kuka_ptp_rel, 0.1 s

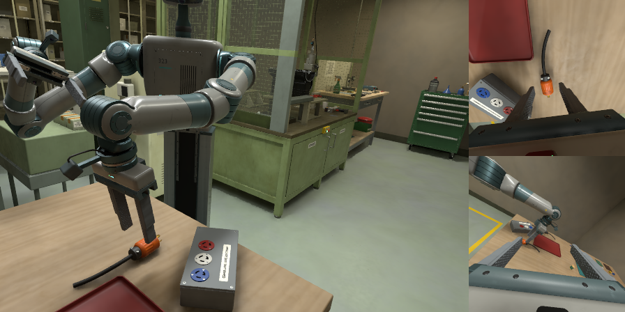R joints 35 43 -8 133 -109 69 -19, 596 -183 327, 64 70 -31, 75 -51 41, 128. L joints 80 0 -70 35 -112 104 4, 752 80 74, -18 9 -98, -47 -88 0, 64. Torso joints 728. Camera 1282 303 451, -94 -5 -33, -8 99 8

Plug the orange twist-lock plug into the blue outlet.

L: PTP_REL {A1 -0.84, A2 0.45, A3 -0.18, A4 0.76, A5 -0.14, A6 -0.56, A7 0.28}
